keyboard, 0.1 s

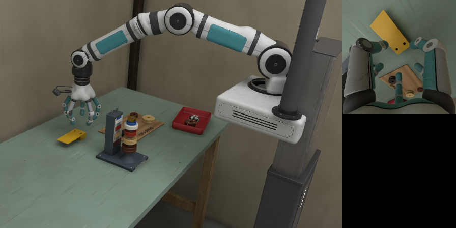R -283 696 1422, 1 100 0, 48 0 88, 85, tips 0 -50 147, 48 -15 146, 30 40 147, -30 41 146, -48 -16 147. Camera 789, 5 41 91, 99 -12 0

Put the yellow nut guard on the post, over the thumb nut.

> a2 f9 w1
